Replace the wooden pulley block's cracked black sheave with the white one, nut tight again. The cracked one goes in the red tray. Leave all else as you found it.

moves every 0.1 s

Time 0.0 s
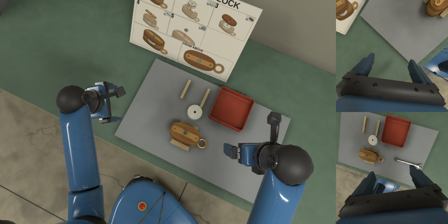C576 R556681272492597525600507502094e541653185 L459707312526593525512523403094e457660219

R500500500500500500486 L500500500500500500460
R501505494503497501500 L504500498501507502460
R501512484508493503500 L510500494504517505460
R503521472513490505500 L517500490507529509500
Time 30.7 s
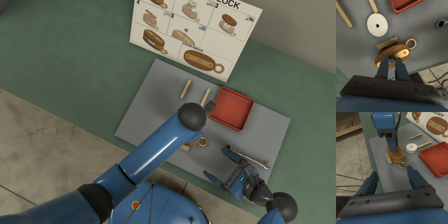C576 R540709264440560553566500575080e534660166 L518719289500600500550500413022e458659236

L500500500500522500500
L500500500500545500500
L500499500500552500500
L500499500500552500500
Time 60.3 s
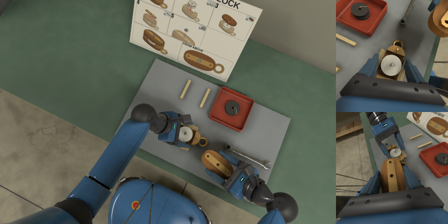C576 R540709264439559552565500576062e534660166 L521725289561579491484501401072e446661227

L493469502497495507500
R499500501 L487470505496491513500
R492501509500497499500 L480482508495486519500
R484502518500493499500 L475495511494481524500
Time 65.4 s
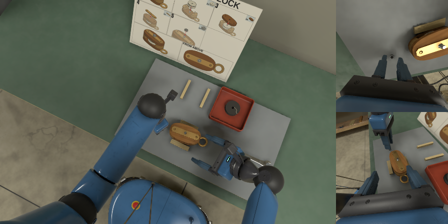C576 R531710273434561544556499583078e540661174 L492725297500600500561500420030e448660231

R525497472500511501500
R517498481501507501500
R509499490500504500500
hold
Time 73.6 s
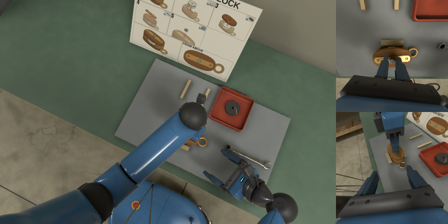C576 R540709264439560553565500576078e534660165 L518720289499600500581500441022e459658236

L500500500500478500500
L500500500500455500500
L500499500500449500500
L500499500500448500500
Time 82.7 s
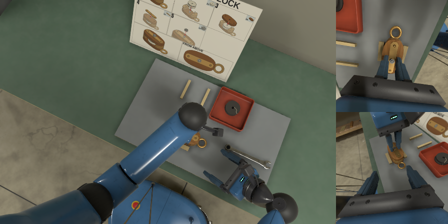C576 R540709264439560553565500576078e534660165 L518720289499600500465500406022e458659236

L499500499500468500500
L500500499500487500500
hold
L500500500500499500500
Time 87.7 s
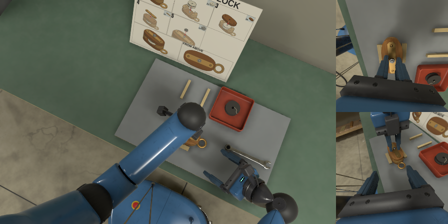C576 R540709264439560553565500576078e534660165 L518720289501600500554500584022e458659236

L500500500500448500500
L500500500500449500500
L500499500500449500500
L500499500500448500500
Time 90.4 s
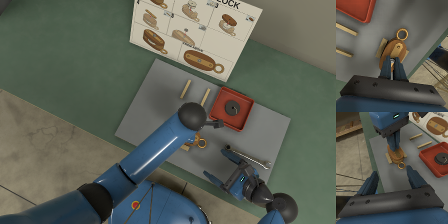C576 R540709264439560553565500576078e534660165 L518719289500600500483500401012e458659236

L500500500500551500500
L500500500500552500500
L500500500500552500500
L500500500500551500500
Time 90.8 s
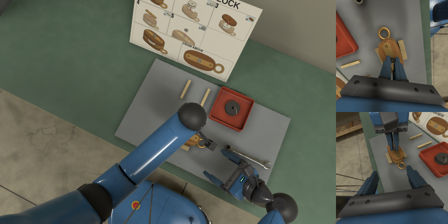C576 R540709264439560553565500576078e534660165 L518720289500600500413500451012e458659236

L500500500500551500500
L500500500500552500500
L500500500500552500500
L500500500500552500500
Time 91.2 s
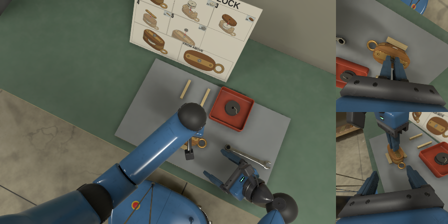C576 R540709264439560553565500576078e534660165 L518720289500600500404500528012e458659236

L500500500500552500500
L500500500500552500500
L500500500500551500500
L500500500500551500500
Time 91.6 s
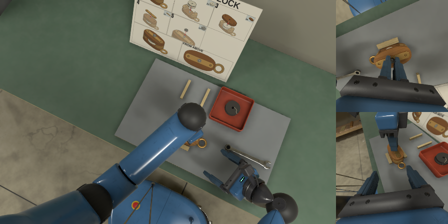C576 R540709264439560553565500576078e534660165 L518720289500600500453500588012e458659236

L500500500500552500500
L500500500500552500500
L500500500500552500500
L500500500500552500500
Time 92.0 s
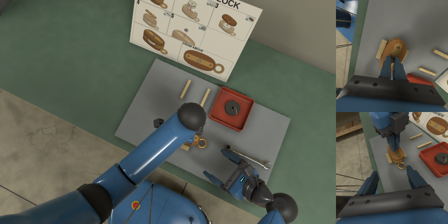C576 R540709264439560553565500576078e534660165 L518720289500600500531500595012e458659236

L500500500500551500500
L500500500500551500500
L500500500500552500500
L500500500500552500500
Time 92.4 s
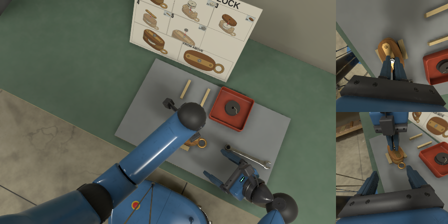C576 R540709264439560553565500576078e534660165 L518720289500600500590500544012e458659236

L500500500500551500500
L500500500500552500500
L500500500500552500500
L500500500500548500510
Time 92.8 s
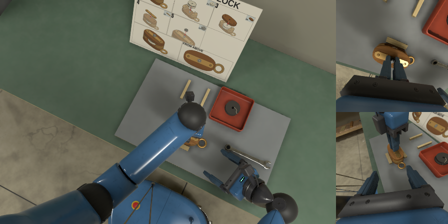C576 R540709264439560553565500576078e534660165 L518720289500600500597500476012e458659236

L500500500500531500500
L500500500500514500500
hold
hold
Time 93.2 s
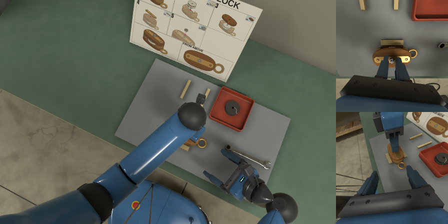C576 R540709264439560553565500576078e534660165 L518720289500600500580500440022e458659236

hold
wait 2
L500500500500478500500
L500500500500456500500
L500500500500449500500
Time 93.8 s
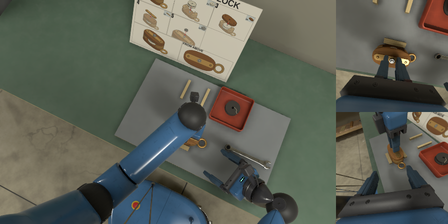C576 R540709264439560553565500576078e534660165 L518720289500600500592500461022e458659236

L500500499500448500500
L500500499500448500500
L500500500500448500500
L500499500500448500500
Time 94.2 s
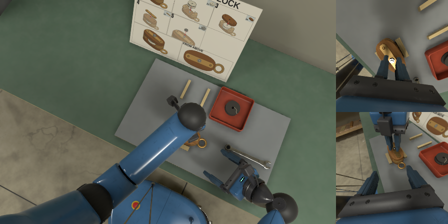C576 R540709264439560553565500576078e534660165 L518720289500600500592500539022e458659236

L500499500500448500500
L500500500500448500500
L500500500500449500500
L500500500499448500500
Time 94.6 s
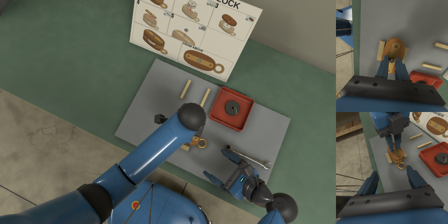C576 R540709264439560553565500576078e534660165 L518720289500600500527500596022e458659236

L500500500499448500500
L500500500500449500500
L500499500500448500500
L500499500500448500500
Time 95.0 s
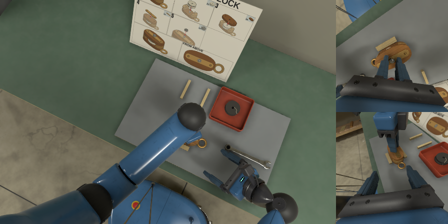C576 R540709264439560553565500576078e534660165 L518720289501600500449500586022e458659236

L500500500500448500500
L500500500500448500500
L499500500500448500500
L500500500500449500500
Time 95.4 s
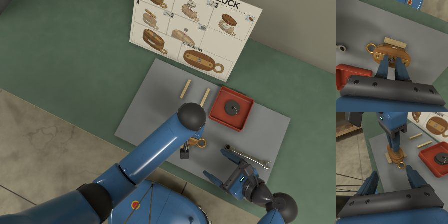C576 R540709264439560553565500576078e534660165 L518720289500600500403500523022e458659236

L500500500500449500500
L500499500500448500500
L500499499500448500500
L500500500500448500500
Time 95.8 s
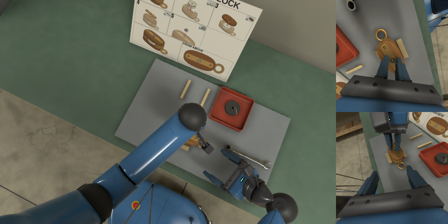C576 R540709264439560553565500576078e534660165 L518720289500600500410500455022e458659236

L500500500500448500500
L500500500500448500500
L500500500500452500478
L499500500500469500500
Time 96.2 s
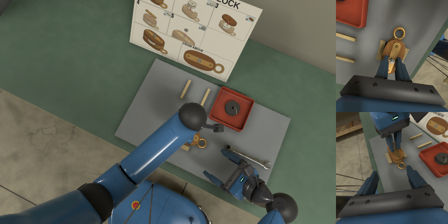C576 R540709264439560553565500576078e534660165 L518720289499600500477500403022e459659236

L499500500500487500500
L500500500500496500500
hold
hold
hold
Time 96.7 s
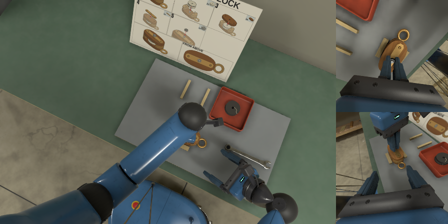C576 R539709264439560553565500576078e534660165 L518720289499600500489500401012e458659236

hold
L500500500500522500500
L500500500500543500500
L500500500500550500500
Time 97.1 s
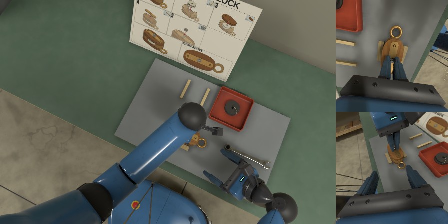C576 R540709264439560553565500576078e534660165 L518720289499600500458500409012e458659236

L500500500500550500500
L500500500500550500500
L500500500500551500500
L500500500500551500500
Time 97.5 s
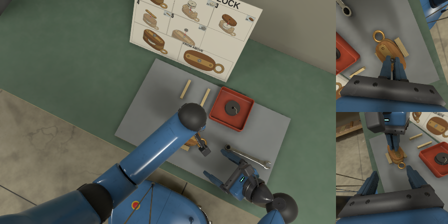C576 R540709264439560553565500576078e534660165 L518720289500600500406500466012e458659236

L500500500500550500500
L500500500500551500500
L500500500500551500500
L500500499500550500500
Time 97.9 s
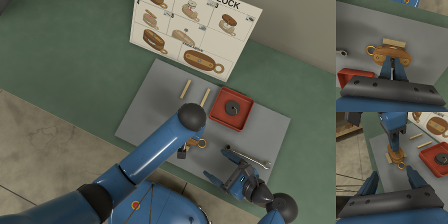C576 R540709264439560553565500576078e534660165 L518720289500600501414500551012e458659236

L500500499500550500500
L500500500499551500500
L500500500499551500500
L500500500500550500500
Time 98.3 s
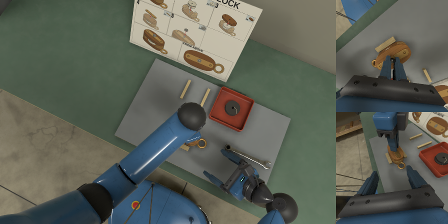C576 R540709264439560553565500576078e534660165 L518720289500600500474500597012e458659236

L500500500500550500500
L500500500500551500500
L500500500500551500500
L500500500500550500500
